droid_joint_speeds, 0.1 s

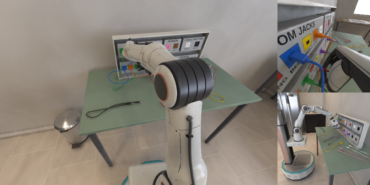R joints -13 20 90 -63 65 110, 762 30 98, 48 12 -87, 14 -99 -6, 0, tips 23 51 154, 26 80 157, 9 65 88, -15 62 79, -32 60 72. Torso joints 313. Base. Camera 23 149 583, 71 -7 -70, -10 -100 0

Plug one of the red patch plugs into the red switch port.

[-0.02, -0.14, 0.25, -0.08, -0.15, 0.29, 1.00, 0.000, 0.000, 0.000, 0.000, 0.000, 0.000, 0.000, 0.000, 0.000, 0.000, 0.000, 0.000, 0.000, 0.000, 0.000, 0.000, 0.000, 0.000, 0.00]
